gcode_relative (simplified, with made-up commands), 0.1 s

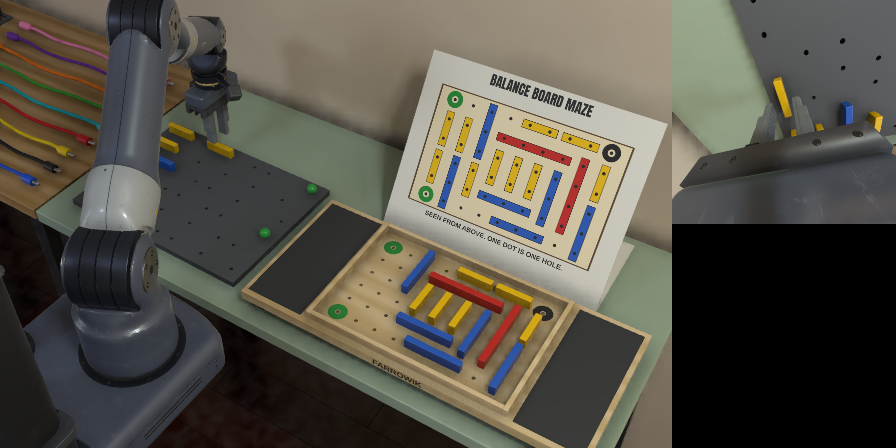R 574 260 65, -1 -1 -100, -100 -1 1, 26. Base. Camera -458 -754 1130, 60 42 -68, 56 -83 -2

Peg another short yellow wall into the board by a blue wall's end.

G4 P0
